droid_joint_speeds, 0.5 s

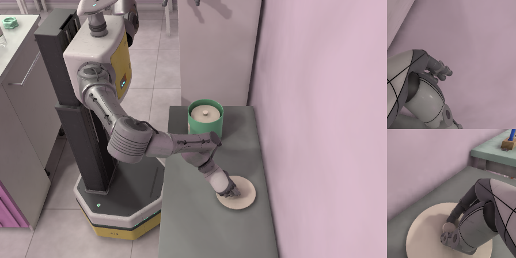R joints 88 77 -112 112 -148 57 -21, 632 -392 29, 50 27 -83, 47 -88 0, 7, tips 16 34 134, 17 67 135, 7 48 68, -11 47 60. L joints 13 133 45 133 -88 31 -32, 371 47 549, 32 -91 -26, -95 -32 -4, 104, tips 9 10 133, 25 -112 135, 6 -113 135, -11 -113 131. Torso joints 640. Camera 571 -1160 1134, -9 69 -72, 99 13 0

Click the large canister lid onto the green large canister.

[0.32, 0.20, 0.01, 0.11, 0.34, 0.02, -0.34, 1.00, 0.004, 0.020, -0.010, 0.004, -0.018, -0.008, 0.000, 0.000, 0.000, 0.000, 0.000, 0.000, 0.00, 0.00, 0.00, 0.00, 0.00, 0.00, 0.00, 0.00, 0.000, 0.000, 0.000, 0.000, 0.000, 0.000, 0.000, 0.000, 0.000, 0.000, 0.000, 0.000, 0.000]
